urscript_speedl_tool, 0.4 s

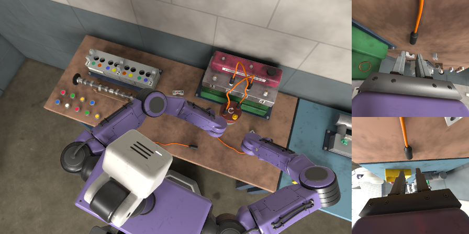R 411 1133 210, 71 70 -7, 10 0 100, 29. L 45 1136 429, -37 71 60, -85 0 -53, 29. Base. Camera 1206, -5 94 33, 100 5 0

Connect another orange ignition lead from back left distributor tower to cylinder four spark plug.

speedl(in_tool([0.036, 0.007, 0.032, 0.02, 0.00, 0.01]), a=5) # right
rq_move(176) # right
speedl(in_tool([0.025, 0.002, 0.034, -0.05, 0.01, -0.03]), a=5) # left
rq_move(176) # left
set_base([0.000, 0.000, 0.000])
